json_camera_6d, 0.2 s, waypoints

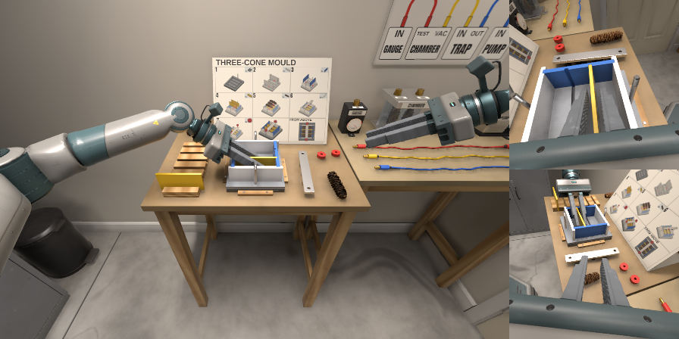R 285 -75 527, -74 22 63, 42 -59 69, 24. L 14 -16 653, 81 45 38, 0 65 -76, 21. Base. Head 0 40. Camera 459, 0 -76 -65
{"right": {"position": [0.285, -0.075, 0.527], "rotation": [-0.521, -0.781, -0.344, 0.421, -0.586, 0.692], "gripper": 0.024}, "left": {"position": [0.014, -0.016, 0.653], "rotation": [0.588, -0.616, -0.525, -0.002, 0.648, -0.762], "gripper": 0.021}, "base": [0.000, 0.000, 0.000], "head": [0.001, 0.699]}

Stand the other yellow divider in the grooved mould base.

{"right": {"position": [0.285, -0.075, 0.527], "rotation": [-0.522, -0.781, -0.344, 0.421, -0.587, 0.692], "gripper": 0.024}, "left": {"position": [0.014, -0.037, 0.636], "rotation": [0.587, -0.616, -0.525, -0.002, 0.648, -0.762], "gripper": 0.021}, "base": [0.000, 0.000, 0.000], "head": [0.000, 0.700]}
